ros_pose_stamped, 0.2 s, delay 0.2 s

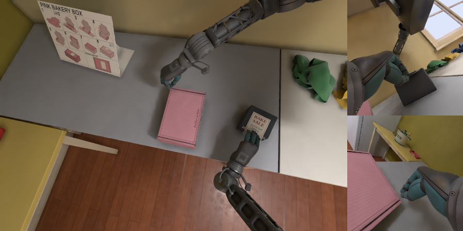R 676 -64 904, 16 8 -98, 86 47 18, 0, tips 15 41 124, 21 51 126, 4 50 125, -12 51 121. L 296 100 857, -31 -81 -50, 19 47 -86, 0, tips 15 -44 123, 21 -57 125, 4 -58 125, -13 -55 122. Base. Camera 541 273 1545, 14 -29 -95, -98 -18 -9
right_pose: {position: {x: 0.6764, y: -0.0642, z: 0.9043}, orientation: {x: 0.509, y: 0.856, z: 0.076, w: 0.048}}
right_gripper: {position: 0.0000}
right_thumb: {thumb_x: 0.0147, thumb_y: 0.0409, thumb_z: 0.1244}
right_index: {index_x: 0.0207, index_y: 0.0512, index_z: 0.1259}
right_middle: {middle_x: 0.0038, middle_y: 0.0496, middle_z: 0.1249}
right_ring: {ring_x: -0.0125, ring_y: 0.0507, ring_z: 0.1214}
left_pose: {position: {x: 0.2958, y: 0.1003, z: 0.8567}, orientation: {x: -0.161, y: -0.852, z: 0.490, w: 0.091}}
left_gripper: {position: 0.0000}
left_thumb: {thumb_x: 0.0154, thumb_y: -0.0437, thumb_z: 0.1230}
left_index: {index_x: 0.0207, index_y: -0.0567, index_z: 0.1250}
left_middle: {middle_x: 0.0040, middle_y: -0.0578, middle_z: 0.1252}
left_ring: {ring_x: -0.0130, ring_y: -0.0553, ring_z: 0.1220}
base: {forward: 0.0000, left: 0.0000, turn_left: 0.000}

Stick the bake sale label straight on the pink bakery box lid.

right_thumb: {thumb_x: 0.0156, thumb_y: 0.0440, thumb_z: 0.1234}
right_index: {index_x: 0.0210, index_y: 0.0484, index_z: 0.1250}
right_middle: {middle_x: 0.0039, middle_y: 0.0496, middle_z: 0.1244}
right_ring: {ring_x: -0.0125, ring_y: 0.0506, ring_z: 0.1214}
left_pose: {position: {x: 0.2965, y: 0.1022, z: 0.8617}, orientation: {x: -0.160, y: -0.853, z: 0.487, w: 0.091}}
left_thumb: {thumb_x: 0.0164, thumb_y: -0.0559, thumb_z: 0.1177}
left_index: {index_x: 0.0207, index_y: -0.0479, index_z: 0.1210}
left_middle: {middle_x: 0.0040, middle_y: -0.0520, middle_z: 0.1222}
left_ring: {ring_x: -0.0119, ring_y: -0.0505, ring_z: 0.1200}
base: {forward: 0.0002, left: 0.0000, turn_left: 0.000}
